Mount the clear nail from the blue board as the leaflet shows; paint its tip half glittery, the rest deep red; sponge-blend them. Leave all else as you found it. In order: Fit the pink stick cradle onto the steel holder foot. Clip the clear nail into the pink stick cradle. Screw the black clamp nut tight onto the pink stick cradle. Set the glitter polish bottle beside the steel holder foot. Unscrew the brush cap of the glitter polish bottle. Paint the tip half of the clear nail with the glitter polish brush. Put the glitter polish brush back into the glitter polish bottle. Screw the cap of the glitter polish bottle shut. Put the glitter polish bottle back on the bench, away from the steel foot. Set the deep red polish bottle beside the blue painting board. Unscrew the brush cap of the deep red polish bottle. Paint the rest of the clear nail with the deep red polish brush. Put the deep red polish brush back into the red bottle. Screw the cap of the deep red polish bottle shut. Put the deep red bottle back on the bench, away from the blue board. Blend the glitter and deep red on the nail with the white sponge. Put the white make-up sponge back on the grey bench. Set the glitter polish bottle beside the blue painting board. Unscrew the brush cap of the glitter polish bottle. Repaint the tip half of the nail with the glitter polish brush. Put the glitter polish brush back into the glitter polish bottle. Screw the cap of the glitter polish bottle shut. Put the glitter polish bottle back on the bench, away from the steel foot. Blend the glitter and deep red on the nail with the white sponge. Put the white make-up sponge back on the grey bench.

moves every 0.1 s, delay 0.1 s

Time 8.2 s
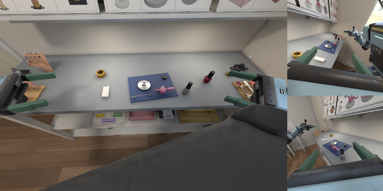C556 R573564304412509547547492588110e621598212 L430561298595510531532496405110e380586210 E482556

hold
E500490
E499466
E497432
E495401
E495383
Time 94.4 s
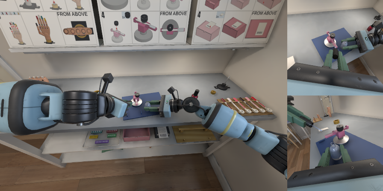C543 R502600337408530525526500597032e609584270 L484584323539567563585500447017e386541277 E499543

L501507509
L501506506
L502505504
L502503501
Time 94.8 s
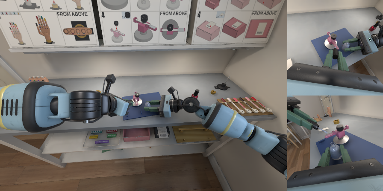C543 R502600337408530525526500597032e609584270 L484587326540567563585500447017e387543278 E499543

L502501497
L502501494
L502501492
L501501492e501496500
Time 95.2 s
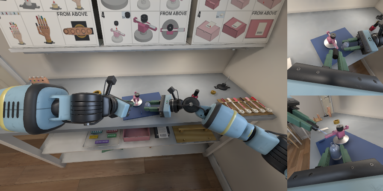C543 R502600337408529525526500597032e609584270 L485587324539567564585500447017e388544278 E499543

L500498497e498494499
L499496503
L499497509
L501500510
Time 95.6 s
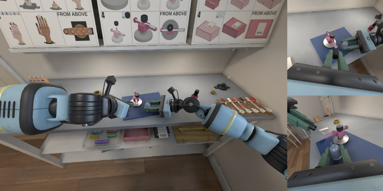C543 R502601337408530525526500597032e609584270 L485586324539567563585500447017e387542278 E499543

L502502507
L502503503
L501502497
L501502493
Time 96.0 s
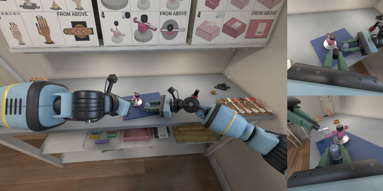C543 R502601337408529525526500597032e609584270 L486587326539567563585500447017e388543279 E499543

L501501492
L501501493
L501498498
L501496503
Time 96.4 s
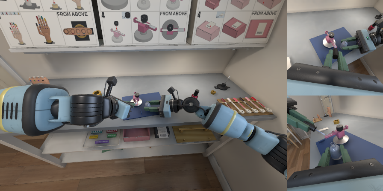C543 R502601337408529525526500597032e609584270 L486587323539567563585500447017e388543278 E499543

L502497509
L502501510
L500503507
L499503502
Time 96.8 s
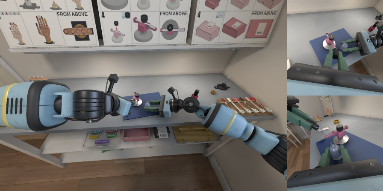C543 R502601337408529525526500597032e609584270 L487586326539567563585500447017e389543279 E499543

L500502497
L501501494e499497500
L501501492
L501501493
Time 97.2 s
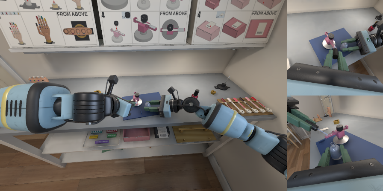C543 R502600337408529525526500597032e609584270 L487586325540567563585500447017e389543279 E499543

L502499498
L503497504
L502499509
L501503510
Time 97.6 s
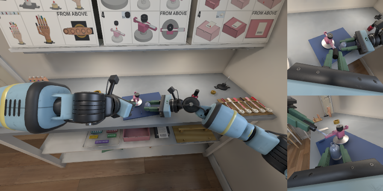C543 R502600337408529525526500597032e609584270 L488586324539567563585500447017e389542280 E499543

L499504506
L498503502
L499502497
L500501494
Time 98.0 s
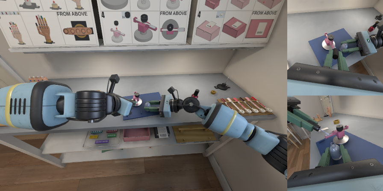C543 R502600337408529525526500597032e609584270 L487587326540567563585500447017e390543280 E499543

L500501492
L501501491
L501498493
L503494496498500501500
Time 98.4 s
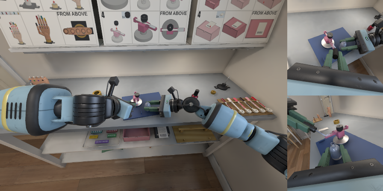C543 R502600337408529525526500597032e609584270 L488587323540566563585500447017e389544279 E499543

L506491502494501504500e512482507
L510491507487500508500e520475512
L514491512480499512500e536483519
L519490515475500515500e548483522
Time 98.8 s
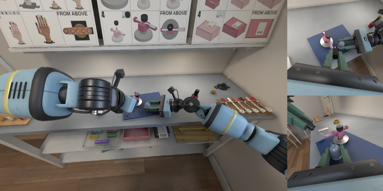C543 R502600337408529525526500597032e609584270 L490584324535575556585500447017e394538282 E499543

L521493514474501515500e555483521
L521493513477500513500e556486517
L519498512479500513500
L518498513480500512500
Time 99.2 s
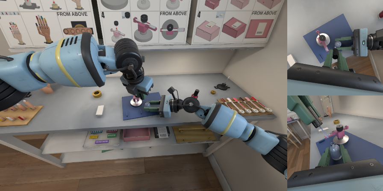C543 R502600337408529525526500597032e609584270 L499580331514596523585500447017e416532291 E499543

Re500500500 L516500513483499510500e557493504
L512500510487499508500
L506499506
hold
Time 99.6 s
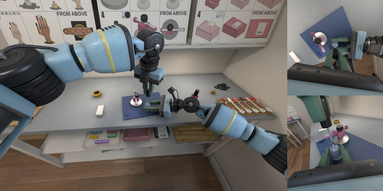C543 R502600337408529525526500597032e609584270 L506579335500600500585500447017e440529293 E499543

hold
hold
hold
hold
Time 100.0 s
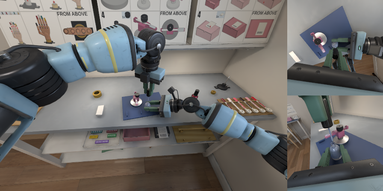C543 R502600337408529525526500597032e609584270 L506579335500600501585500447017e441529293 E499543

L500501501499500500500
hold
L500500500
hold
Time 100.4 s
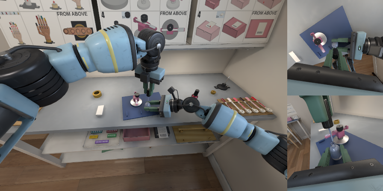C543 R502600337408529525526500597032e609584270 L506579335500600500585500447017e442529293 E499543

hold
hold
hold
hold
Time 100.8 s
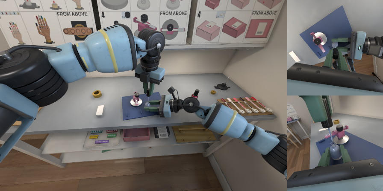C543 R502600337408529525526500597032e609584270 L506579335500600500585500447017e442529293 E499543

hold
hold
hold
hold
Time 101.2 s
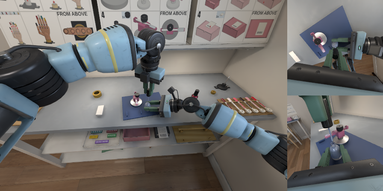C543 R502600337408529525526500597032e609584270 L506579335500600500585500447017e442529293 E499543

hold
hold
hold
hold
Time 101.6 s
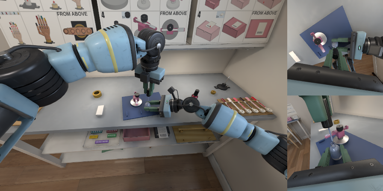C543 R502600337408529525526500597032e609584270 L506579335500600500585500447017e442529293 E499543

hold
hold
hold
hold
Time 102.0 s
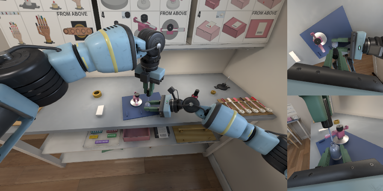C543 R502600337408529525526500597032e609584270 L506579335500600500585500447017e442529293 E499543

hold
hold
hold
hold
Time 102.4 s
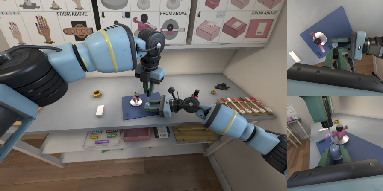C543 R502600337408529525526500597032e609584270 L506579335500600500585500447017e442529293 E499543

hold
hold
hold
hold
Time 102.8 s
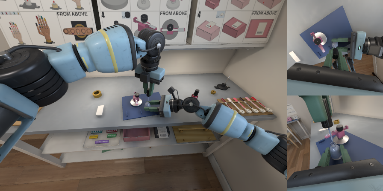C543 R502600337408529525526500597032e609584270 L506579335500600500585500447017e442529293 E499543

hold
hold
hold
hold
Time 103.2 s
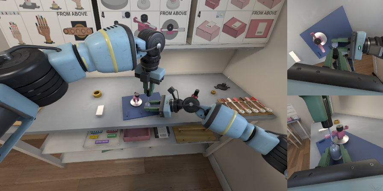C543 R502600337408529525526500597032e609584270 L506579335500600500585500447017e442529293 E499543

hold
hold
hold
hold
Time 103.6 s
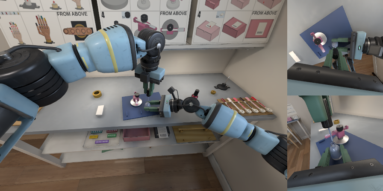C543 R502600337408529525526500597032e609584270 L506579335500600500585500447017e442529293 E499543

hold
hold
hold
hold
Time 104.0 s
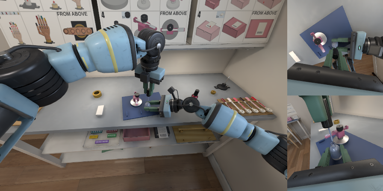C543 R502600337408529525526500597032e609584270 L506579335500600500585500447017e442529293 E499543

hold
hold
hold
hold
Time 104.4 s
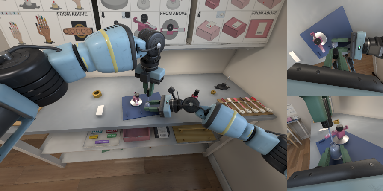C543 R502600337408529525526500597032e609584270 L506579335500600500585500447017e442529293 E499543

hold
hold
hold
hold
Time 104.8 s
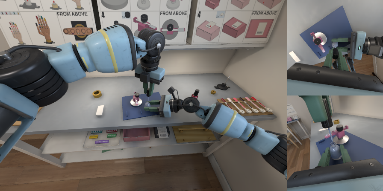C543 R502600337408529525526500597032e609584270 L506579335500600500585500447017e442529293 E499543

hold
hold
hold
hold
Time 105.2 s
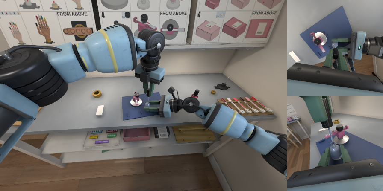C543 R502600337408529525526500597032e609584270 L506579335500600500585500447017e442529293 E499543

hold
hold
hold
hold
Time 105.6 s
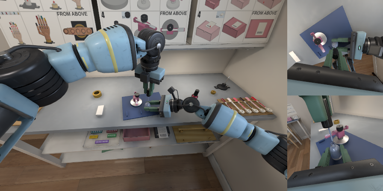C543 R502600337408529525526500597032e609584270 L506579335500600500585500447017e442529293 E499543

hold
hold
hold
hold
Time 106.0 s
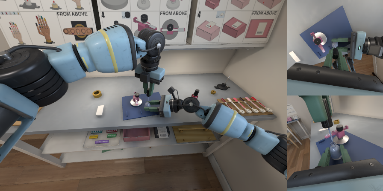C543 R502600337408529525526500597032e609584270 L506579335500600500585500447017e442529293 E499543

hold
L499503500
L498507500
L498517500
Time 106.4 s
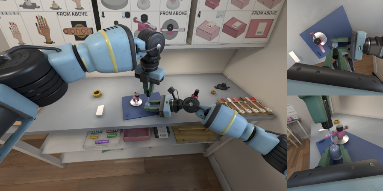C543 R502600337408529525526500597032e609584270 L506580335500600500585500447017e441529293 E499543

L499524500
L500523500
L500516500
L500508500
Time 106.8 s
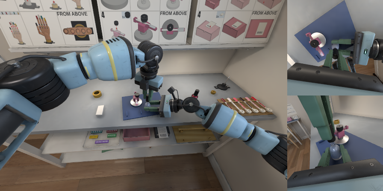C543 R502600337408529525526500597032e609584270 L505589335500600500585500447017e440534294 E499543

hold
L500498501
L500495501
L501491501
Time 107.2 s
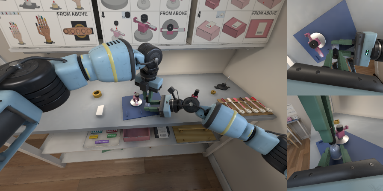C543 R502600337408529525526500597032e609584270 L505589335500600500585500447017e440535294 E499543

L500489500
L500488500
L500488500
L500490501
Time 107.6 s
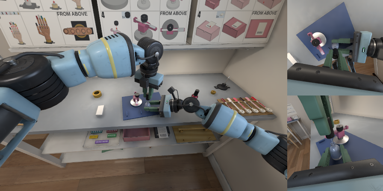C543 R502600337408529525526500597032e609584270 L505584335500600500585500447017e440532293 E499543

L500494501
hold
L500499500
hold
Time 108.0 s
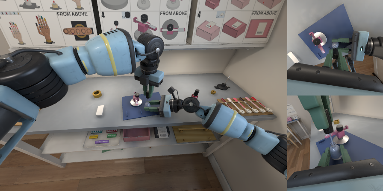C543 R502600337408529525526500597032e609584270 L505582335500600500585500447017e441531293 E499543

hold
L500495501
L499491500501500499500
L495492496507499497500
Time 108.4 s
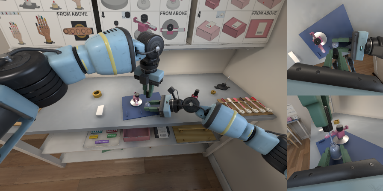C543 R502600337408529525526500597032e609584270 L505580335500600500585500447017e440530293 E499543

L489497492512498494500
L485500488516498491500
L484501486519497490500
L484501484520497489500
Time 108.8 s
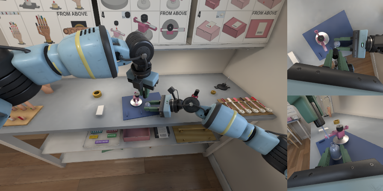C543 R502600337408529525526500597032e609584270 L500579331510598519586501450017e426528292 E499543

L483503483521497489500
L481508483523497488500e454506485
Re499499500 L481510482525497487500e457508483
L484510483522498488500e467513485
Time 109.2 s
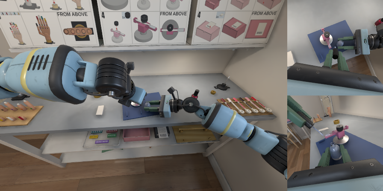C543 R502601337408529525526500597032e609584270 L493581324522586546589502454017e405530287 E499543

Re501502500 L488509486517498491500e477518490
L493505493510498494500e489515495
Le496505498
L500501500501500500500
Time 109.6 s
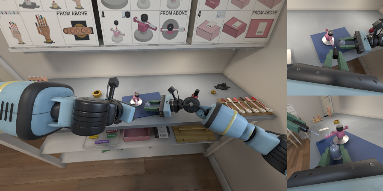C543 R502600336408529525526500597032e610584270 L488584318532567567590500457017e394535282 E499543

hold
hold
hold
hold
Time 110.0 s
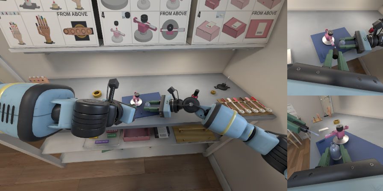C543 R502600337408529525526500597032e609584270 L488585318532567567590500457017e394536282 E499543

hold
hold
hold
hold
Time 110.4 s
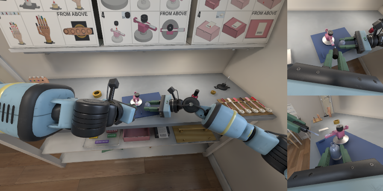C543 R502600337408529525526500597032e609584270 L488585318532567567590500457017e394536282 E499543

hold
hold
hold
hold
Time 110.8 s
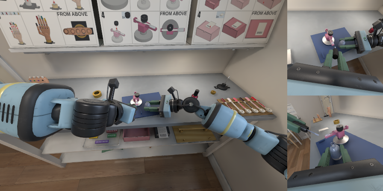C543 R502600337408529525526500597032e609584270 L488585318532567567590500457017e394536282 E499543

hold
hold
hold
hold
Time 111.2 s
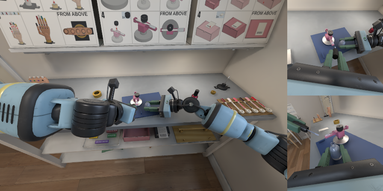C543 R502600337408529525526500597032e609584270 L488585318532567567590500457017e394536282 E499543

hold
hold
hold
hold
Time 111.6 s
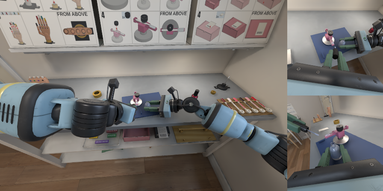C543 R502600337408529525526500597032e609584270 L488585318532567567590500457017e394536282 E499543

hold
hold
hold
hold
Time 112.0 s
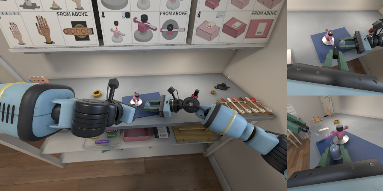C543 R502600337408529525526500597032e609584270 L488585318532567567590500457017e394536282 E499543

hold
hold
hold
hold
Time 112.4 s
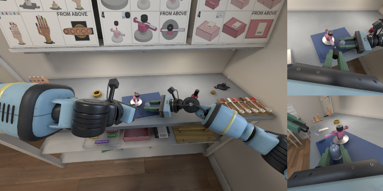C543 R502600337408529525526500597032e609584270 L488585318532567567590500457017e394536282 E499543

hold
hold
hold
hold
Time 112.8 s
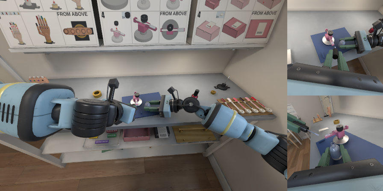C543 R502600337408529525526500597032e609584270 L488585318532567567590500457017e394536282 E499543

hold
hold
hold
hold
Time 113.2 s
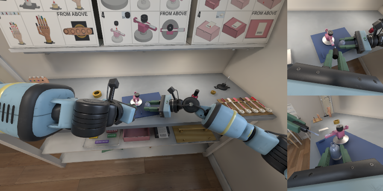C543 R502600337408529525526500597032e609584270 L488585318532567567590500457017e394536282 E499543

hold
hold
hold
hold
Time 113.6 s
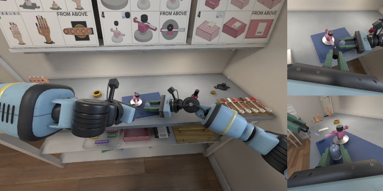C543 R502600337408529525526500597032e609584270 L488585318532567567590500457017e394536282 E499543

hold
hold
hold
hold
